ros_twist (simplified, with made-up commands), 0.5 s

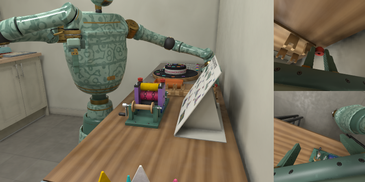R 363 -330 260, 0 0 -100, -90 43 0, 110. L 574 512 45, 47 -25 -85, 49 87 1, 24. Base. Camera 1169 -742 424, -69 65 -30, 69 72 -3

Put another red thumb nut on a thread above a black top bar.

right_twist: {linear: {x: 0.000, y: 0.000, z: 0.000}, angular: {x: 0.00, y: 0.00, z: 0.00}}
right_gripper: {position: 0.110}
left_twist: {linear: {x: -0.011, y: -0.045, z: 0.227}, angular: {x: 0.02, y: 0.01, z: 0.07}}
left_gripper: {position: 0.020}
cmd_vel: {linear: {x: 0.000, y: 0.000}, angular: {z: 0.000}}
